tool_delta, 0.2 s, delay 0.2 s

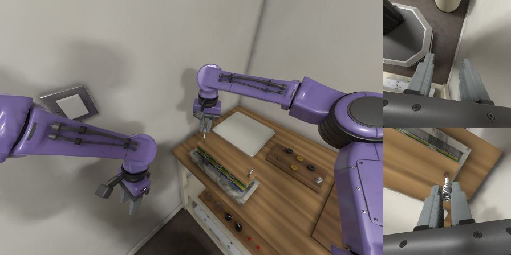R 54 404 431, -1 100 1, -98 -1 18, 16. L -193 485 173, -27 91 -30, -74 0 67, 39. Base. Head -3 43. Camera 1447, 0 68 73, 100 0 0

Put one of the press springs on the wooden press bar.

R500500533500500500495 L500500500 B500500500
